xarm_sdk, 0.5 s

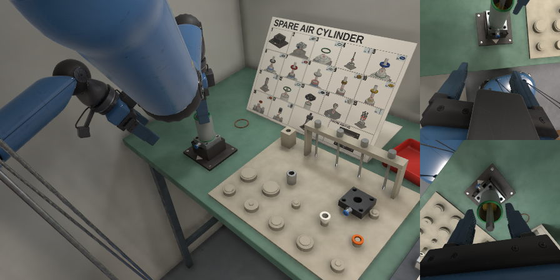R 494 142 943, 0 0 -100, 63 77 0, 56. L 354 205 954, 46 -20 -86, -39 -92 0, 80. Base. Camera -8 -416 1431, 53 58 -61, 64 -75 -15
right.set_servo_cartesian([493.9, 142.3, 942.9, 179.8, -0.2, 140.6])
right.set_gripper_position(503)
left.set_servo_cartesian([353.8, 204.9, 954.3, 179.8, -30.2, -22.8])
left.set_gripper_position(724)
base.move(0.0, 0.0, 0.0)

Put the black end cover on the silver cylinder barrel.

right.set_servo_cartesian([494.2, 141.2, 985.4, 179.8, -0.2, 140.6])
base.move(0.0, -0.1, 0.0)
